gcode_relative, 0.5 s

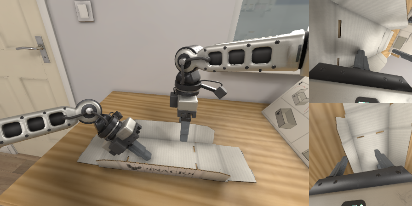R 493 -73 858, -2 -1 -100, -99 10 2, 82. L 436 38 795, -4 -71 -70, -7 -70 71, 0. Base. Camera 128 3 1144, 88 3 -48, 4 -100 0

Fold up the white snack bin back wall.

T1 G91 G1 X-41.0 Y3.2 Z-12.0 A0.2 B0.1 C-0.2 S64.6
